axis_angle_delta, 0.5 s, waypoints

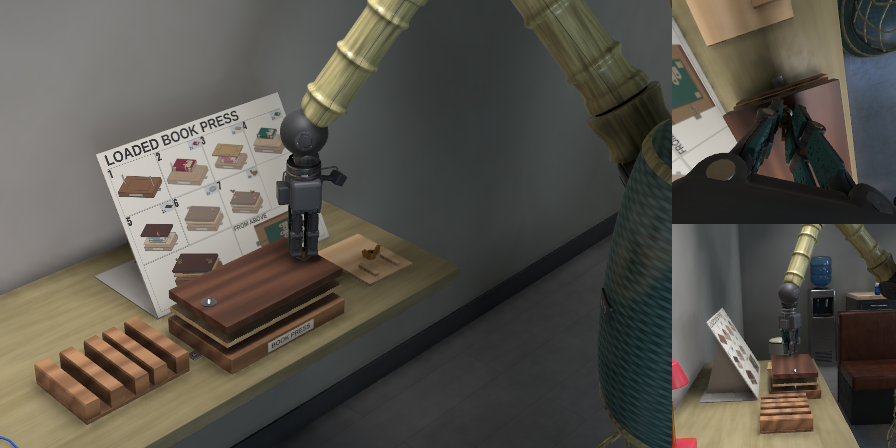R 674 -378 126, 0 0 -100, -19 98 0, 15. Camera 630 1368 1139, -1 -87 -49, -100 0 3

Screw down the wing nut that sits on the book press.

position: 0.0 0.0 0.0; rotation: -0.01 0.01 -1.00 58.9; gripper: 0.0
